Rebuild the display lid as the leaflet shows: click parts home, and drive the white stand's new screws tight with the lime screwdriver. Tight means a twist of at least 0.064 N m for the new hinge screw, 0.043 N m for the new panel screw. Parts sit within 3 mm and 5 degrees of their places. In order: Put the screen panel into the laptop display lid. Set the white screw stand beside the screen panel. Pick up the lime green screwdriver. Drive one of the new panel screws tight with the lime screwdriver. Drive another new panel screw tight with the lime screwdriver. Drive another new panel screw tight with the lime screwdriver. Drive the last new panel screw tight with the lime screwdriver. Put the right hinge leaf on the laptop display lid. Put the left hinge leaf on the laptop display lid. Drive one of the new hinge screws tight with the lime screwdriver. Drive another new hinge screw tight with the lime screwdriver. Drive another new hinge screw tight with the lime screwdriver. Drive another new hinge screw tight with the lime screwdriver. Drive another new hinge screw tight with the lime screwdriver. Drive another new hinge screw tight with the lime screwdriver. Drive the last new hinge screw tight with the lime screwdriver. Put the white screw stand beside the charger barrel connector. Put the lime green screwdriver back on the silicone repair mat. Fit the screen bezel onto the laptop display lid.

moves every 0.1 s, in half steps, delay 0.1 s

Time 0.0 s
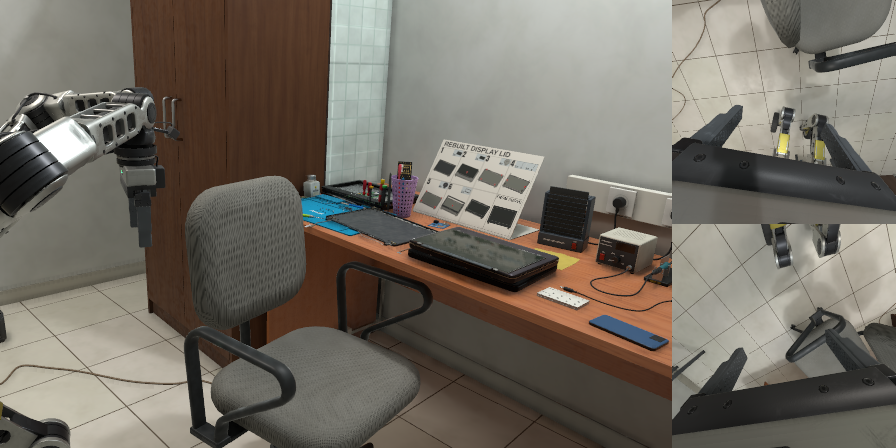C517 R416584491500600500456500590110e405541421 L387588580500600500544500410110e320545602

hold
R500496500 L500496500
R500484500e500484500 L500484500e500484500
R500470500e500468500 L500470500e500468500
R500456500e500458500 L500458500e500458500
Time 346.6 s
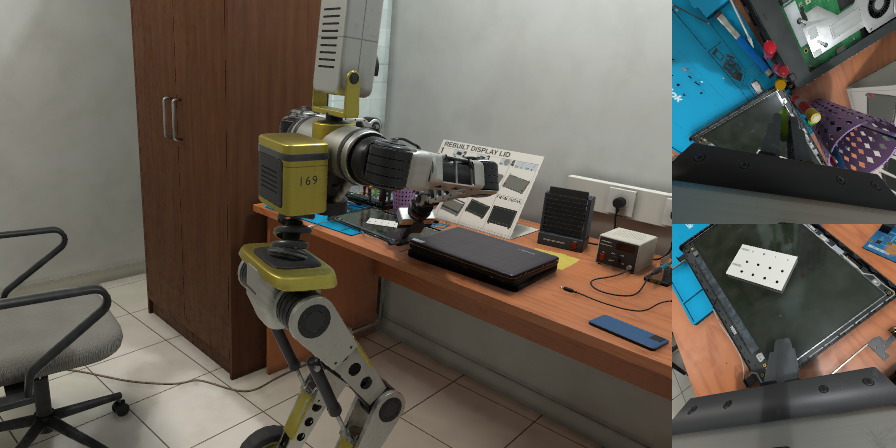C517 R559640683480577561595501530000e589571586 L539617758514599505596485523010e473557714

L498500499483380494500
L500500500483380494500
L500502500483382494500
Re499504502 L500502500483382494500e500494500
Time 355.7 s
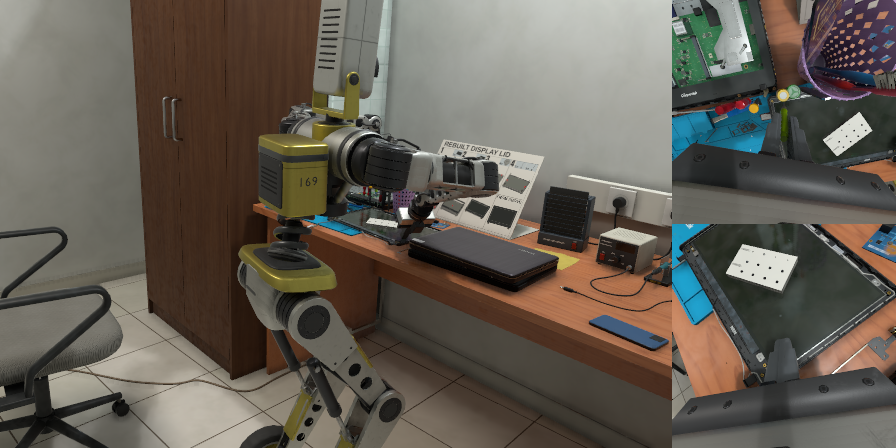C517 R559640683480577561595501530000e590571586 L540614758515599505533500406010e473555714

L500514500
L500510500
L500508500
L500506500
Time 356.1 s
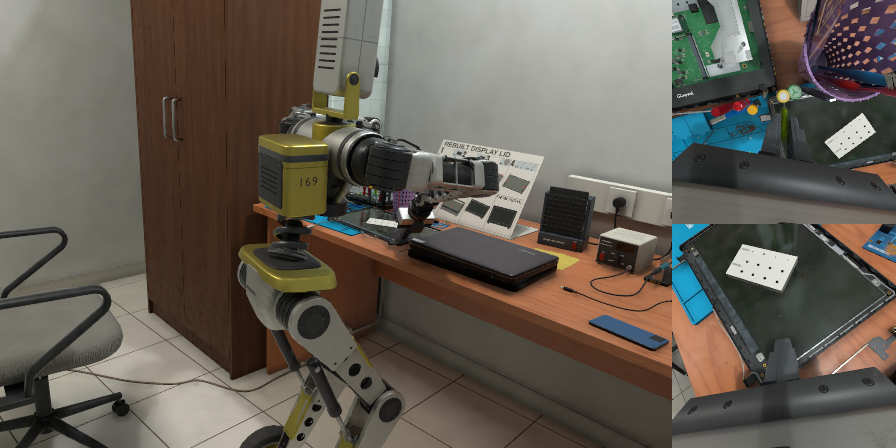C517 R559640683480577561595501530000e590571586 L540617758515599505533500406010e473556714

L500504500
L502504501502506501500
L502504501508548503500
L500504500513594505500
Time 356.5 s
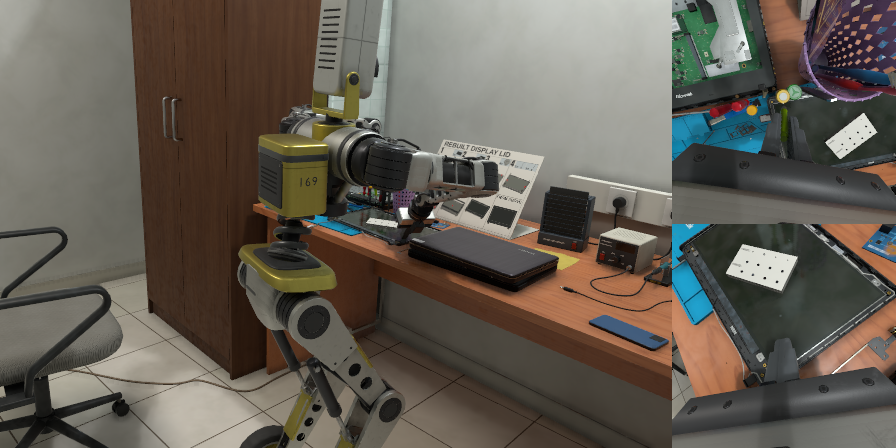C517 R559640683480577561595501530000e590571586 L540617758514599505527501404010e473556714

L500504500515616505500
L500504500517620506500
L500504500517620506500
L500504500517620506500
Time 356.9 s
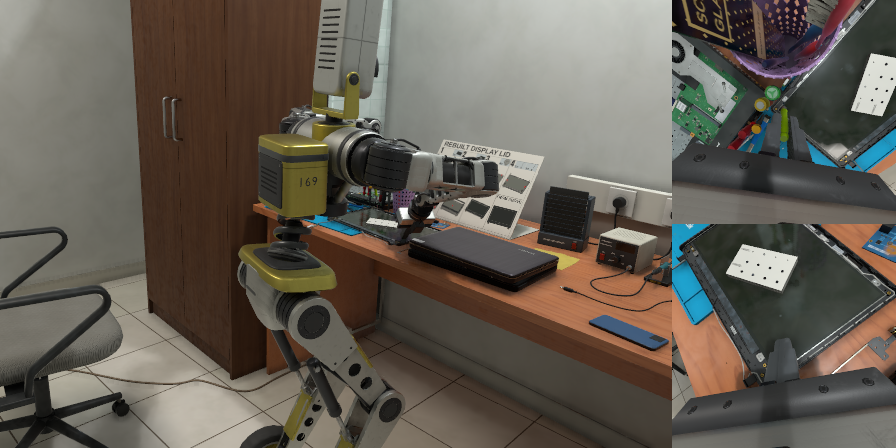C517 R559640683480577561595501530000e590571586 L540617758515599505447512416010e473557714

L500504500517622506500e501498498
L500504500519622507500
L500504500517620506500
L498504499517620506500
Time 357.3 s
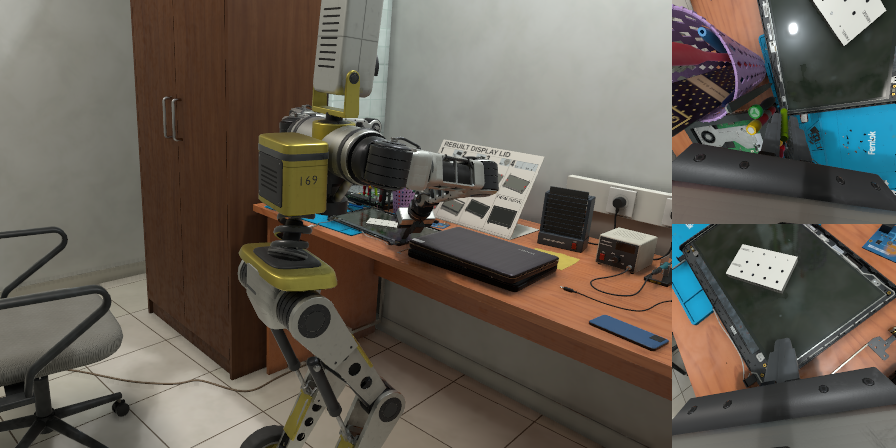C517 R559640683480577561595501530000e589571586 L540618758514599505401515491010e473557714

L498504499517620506500
L498504499517620506500
L499504502517618506500
Re500504500 L499504502517618506500e502496501
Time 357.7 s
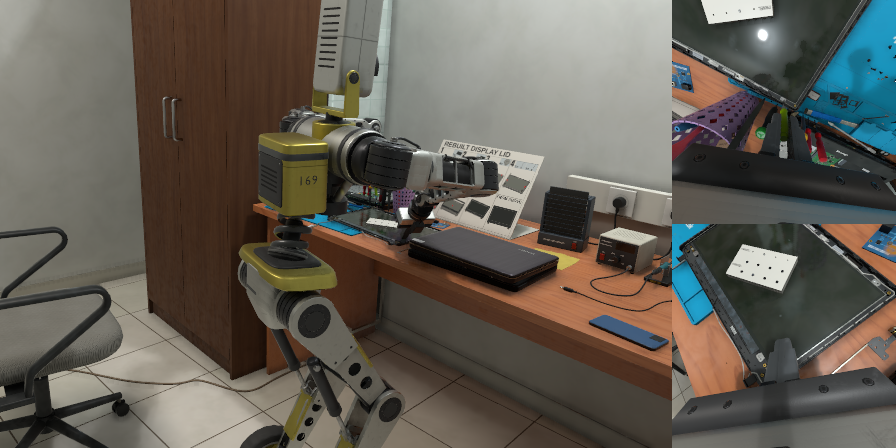C517 R559640683480577561595501530000e589571586 L540618758515599505432506573010e473558714

L499504502517620506500
L499504502517620506500
L499504502517618506500
L499504502517618506500
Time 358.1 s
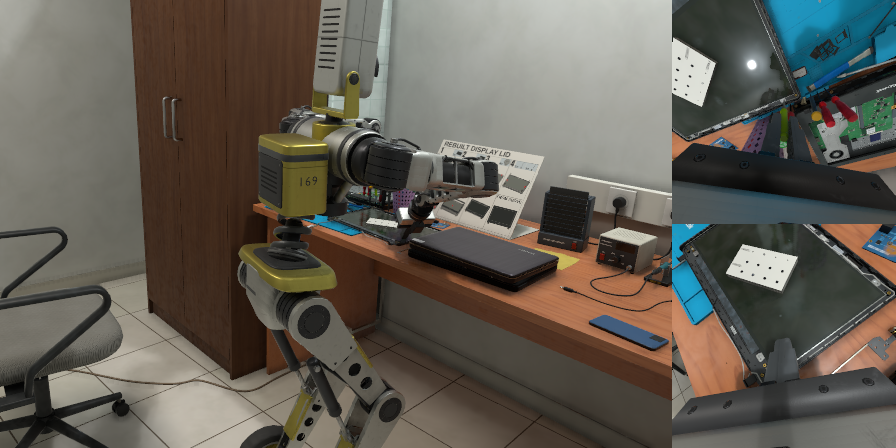C517 R559640683480577561595501530000e590571586 L539618758515599505513493599010e473557714

L499504502517620506500
L499504502517620506500
L499504502517620506500
L499504502517620506500e502498501
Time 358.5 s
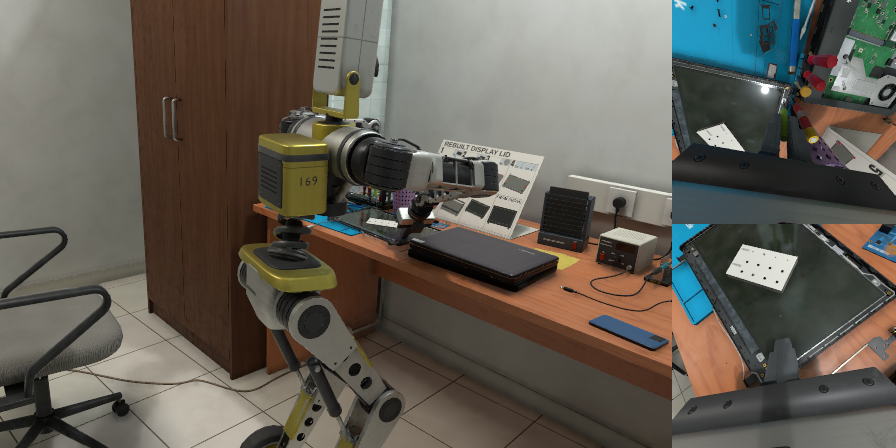C517 R559640683480577561595501530000e590571586 L539618758515599505585485550010e473558714

L500504500517618506500
L500504500519618507500
L502504501519620507500
L501504503514612507500
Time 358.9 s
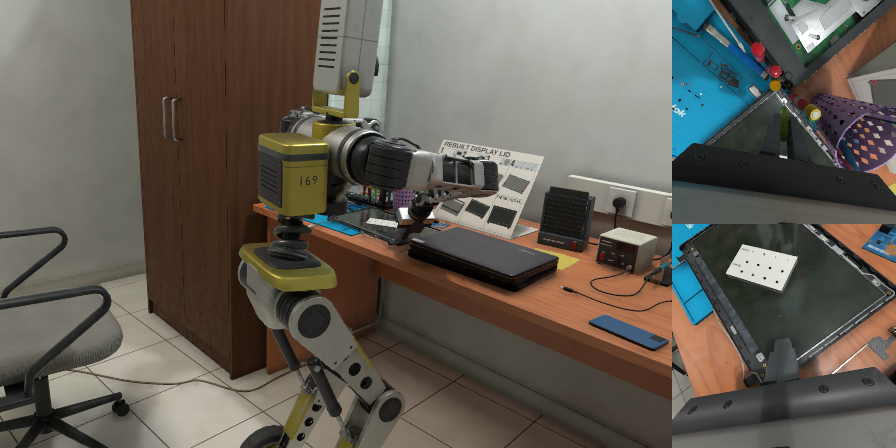C517 R559640683480577561595501530000e589571586 L540618758515599505592488464010e473558714

L499504502509570505500
L500504500504526501500
hold
hold
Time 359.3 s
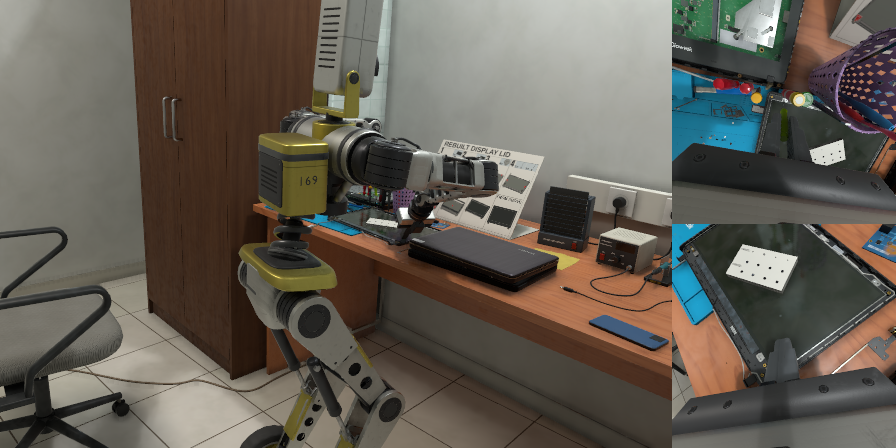C517 R559640683480577561595501530000e589571586 L540618758515599505569493428010e473558714

L499500502498488499500
L499494502496472499500
L500494500492444499500
L500496500488418498500e502492501
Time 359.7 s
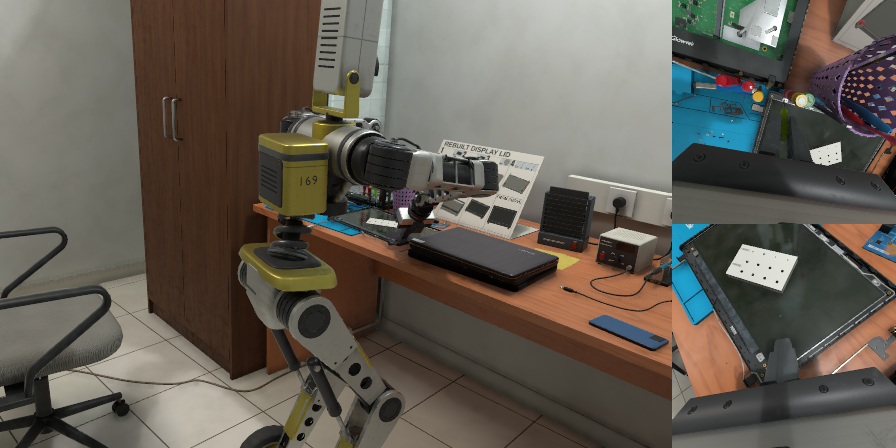C517 R559640683480577561595501530000e589571586 L539617758515599505579491439010e473558714

L500500500485398495500
L500500500485388495500
L500502500483382494500
L500500500483380494500
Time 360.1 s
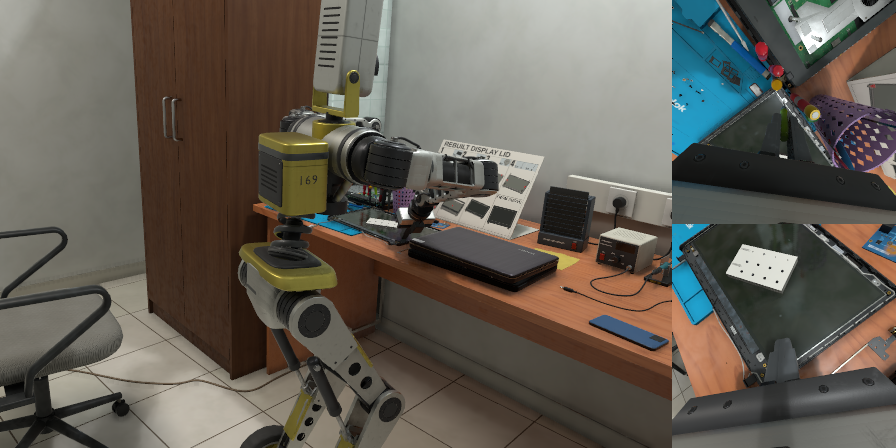C517 R559640683480577561595501530000e589571586 L539617758514599505598486512010e473558714

L500500500483380494500
Re500504500 L500500500483382494500e500494500
L500502500483382494500
L500500500483380494500
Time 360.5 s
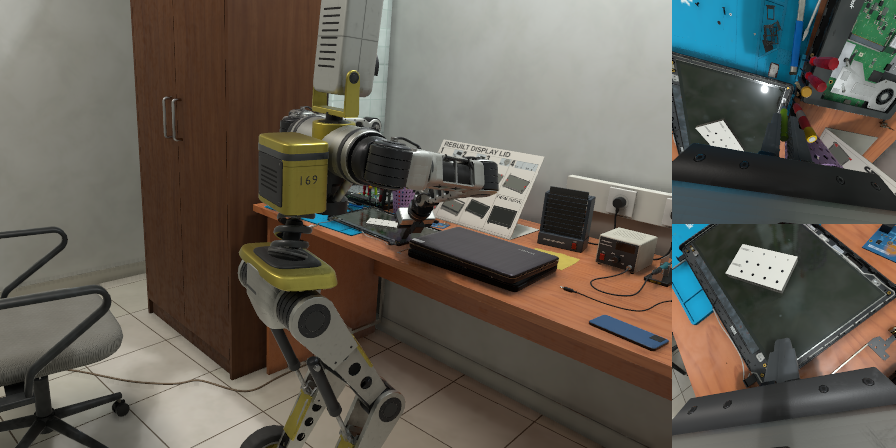C517 R559640683480577561595501530000e590571586 L539617758514599505551488585010e473557714

L500500500483380494500
L500500500483380494500
L500500500482382496500
Re500502500 L500500500482382496500e502494501
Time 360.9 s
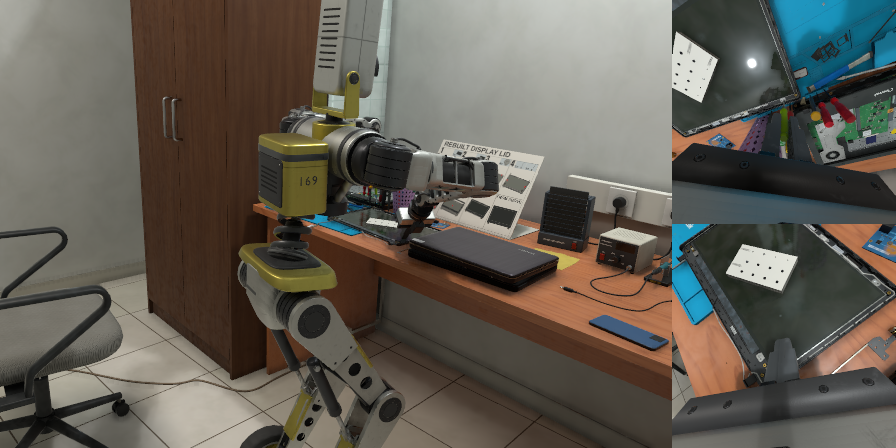C517 R559640683480577561595501530000e590571586 L539617758514599505465500594010e473557714

L503502499483380494500
L503500499483380494500
L502500501483380494500
L501500503483380494500
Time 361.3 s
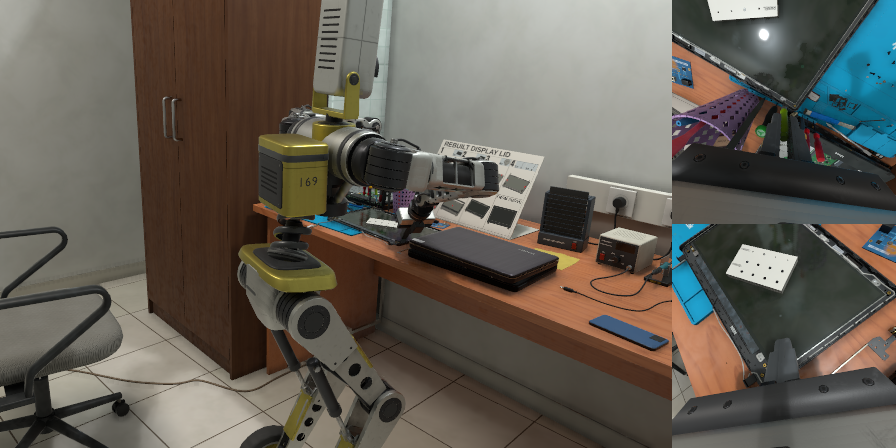C517 R559640683480577561595501530000e590571586 L540617758514599505406512531010e473557714

L500500500483382494500
L500500500483382494500e503494499
L499502502482380496500
L501500503483380494500
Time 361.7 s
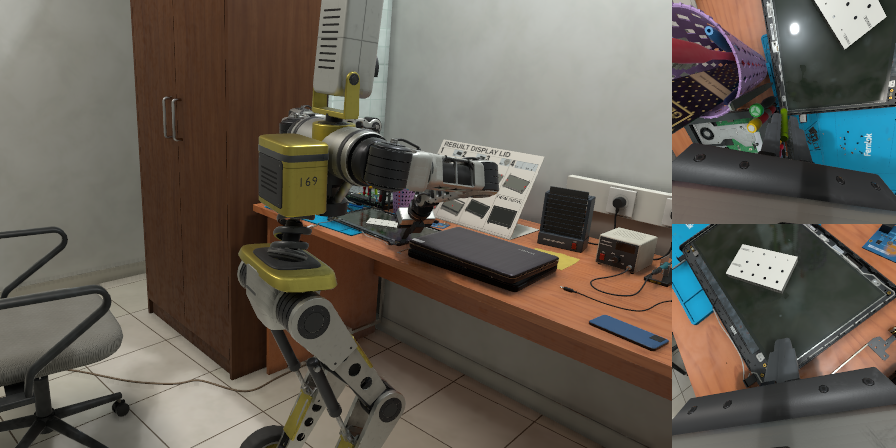C517 R559640683480577561595501530000e590571586 L540617758514599505418515445010e473556714

L502500501483380494500
L500500500483382494500
L500502500481382493500
L500504500483388494500e503496499
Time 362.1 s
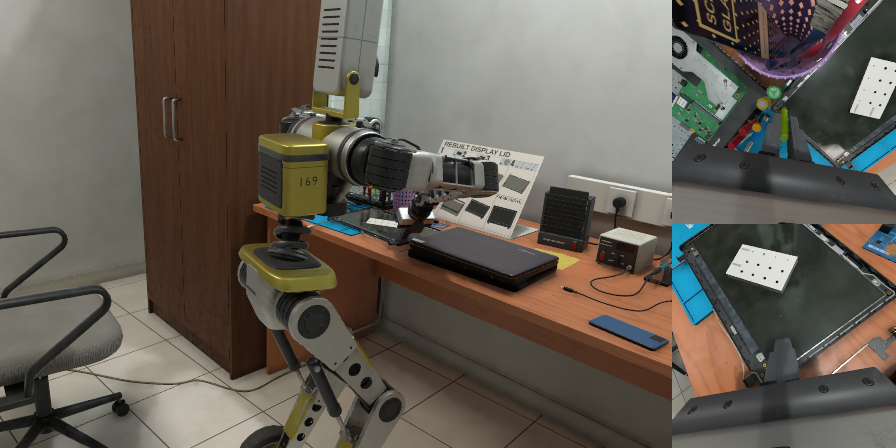C517 R559640683480577561595501530000e590571586 L540617758514599505491506401010e473557714

L499506502489430496500
L500506500496474499500
L500506500
L500504500502508501500
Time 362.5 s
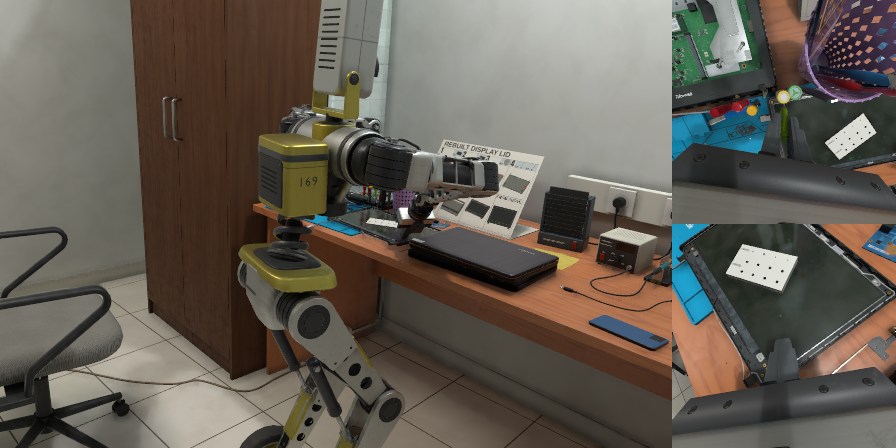C517 R559640683480577561595501530000e590571586 L540618758515599505534500406010e473556714

L500504500508550503500
L500504500513594505500
L500504500517616506500
L500504500517622506500
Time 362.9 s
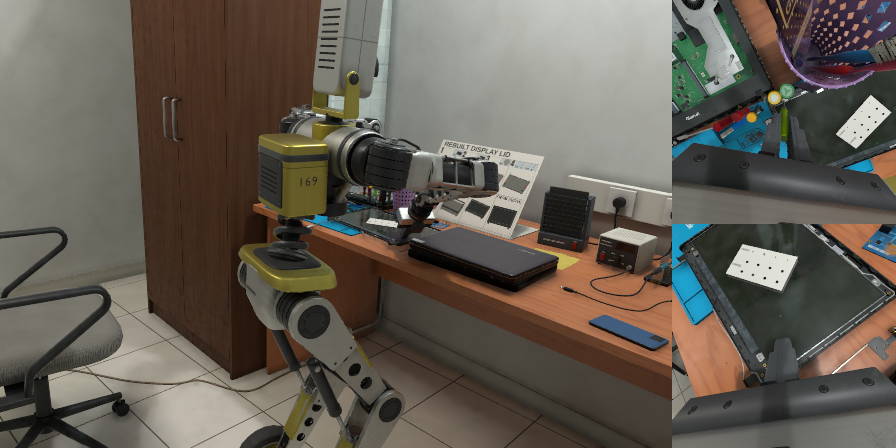C517 R559640683480577561595501530000e590571586 L540618758515599505489507401010e473557714

L500504500517622506500
L500504500517622506500
Re500500500 L500504500519622507500e502496501
L498504499519620507500
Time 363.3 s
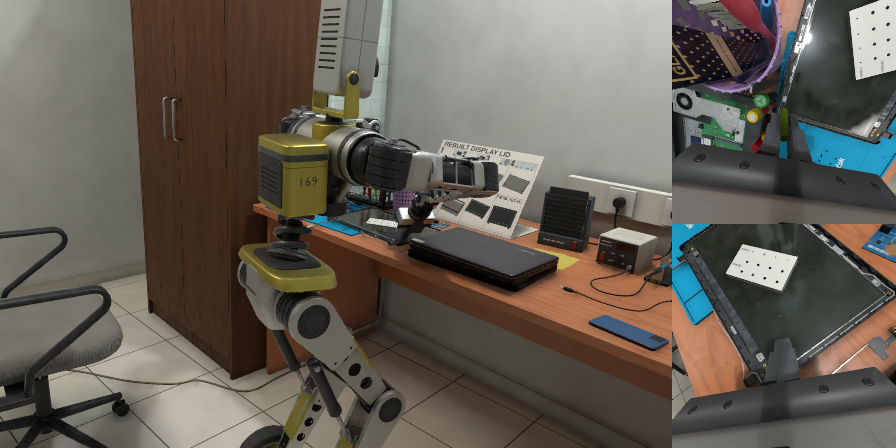C517 R559640683480577561595501530000e590571586 L540618758515599505416515448010e473557714

L498504499519620507500
L498504499516620508500
L498504499516622508500
L497506501517622506500
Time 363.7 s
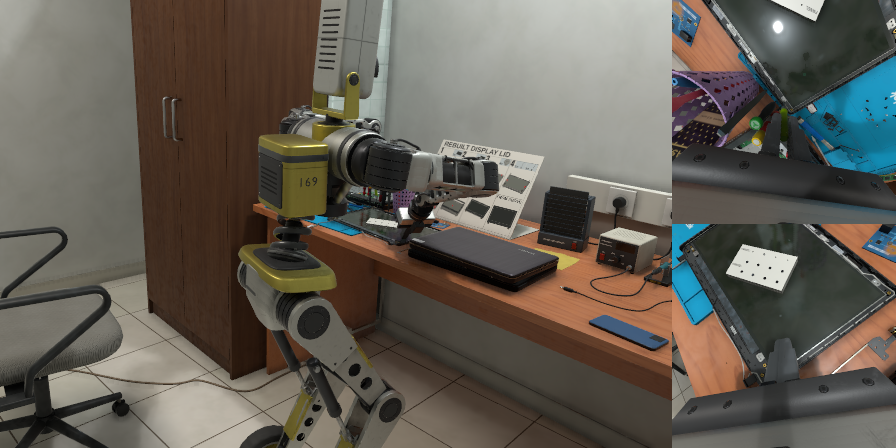C517 R559640683480577561595501530000e590571586 L540618758515599505407512535010e473557714

L497506501517620506500
L497504501517620506500e501498503
L497504501519620507500
L497506501519620507500
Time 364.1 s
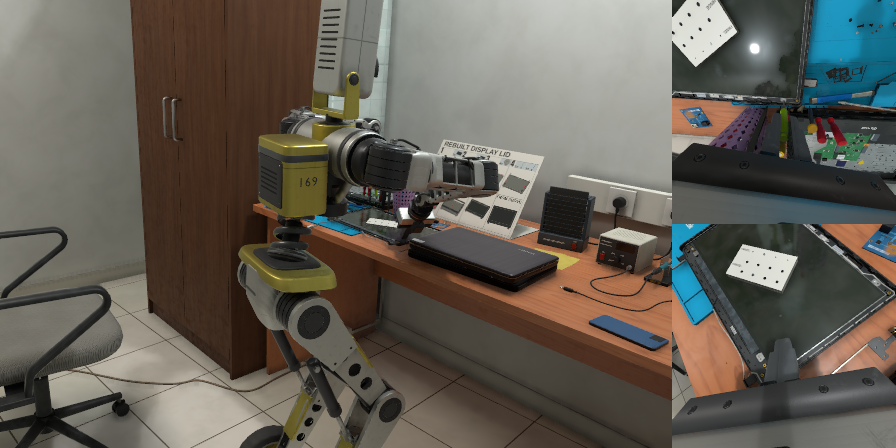C517 R559640683480577561595501530000e589570586 L540618758515599505469500595010e473557714

L499506502516620508500
L499506504516618508500
L499506504519618507500
L497506503519620507500
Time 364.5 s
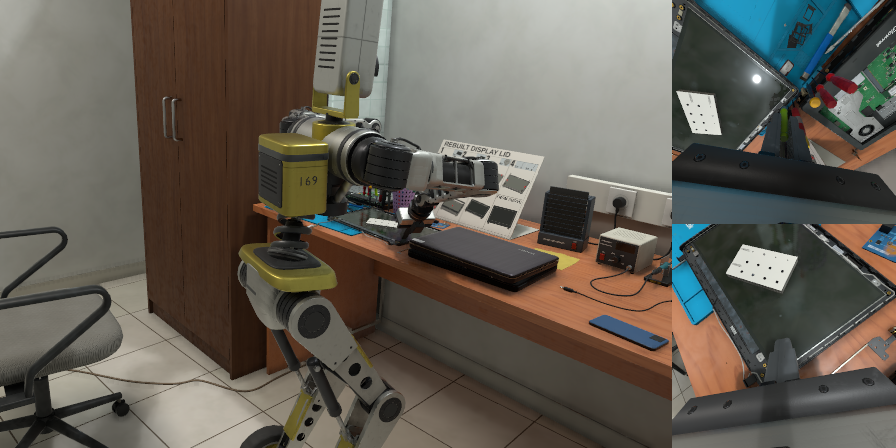C517 R559640683480577561595501530000e589571586 L540618758515599504554488583010e473558714

Re501502498 L499506502519620507500e502496501
L499506502519620507500
L499504502519620507500
L499504502516618508500
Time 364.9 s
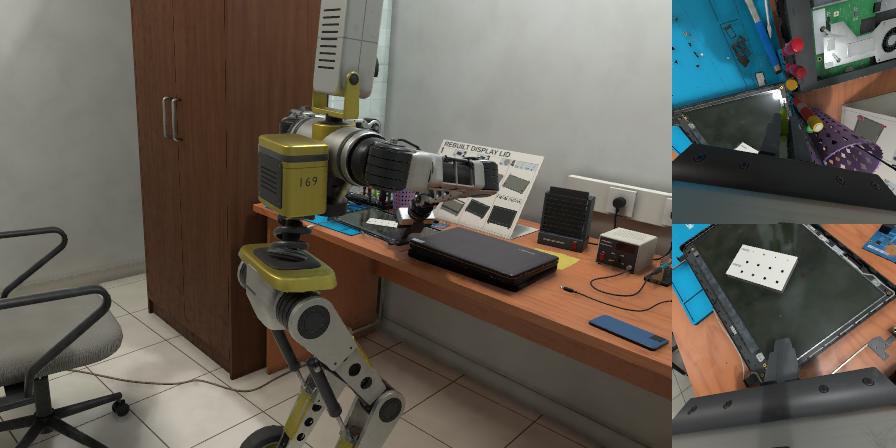C517 R559640683480577561595501530000e590571586 L540618758515599505599485508010e473558714

L501504503517618506500
L501506503517612506500
L499506502511572504500
hold
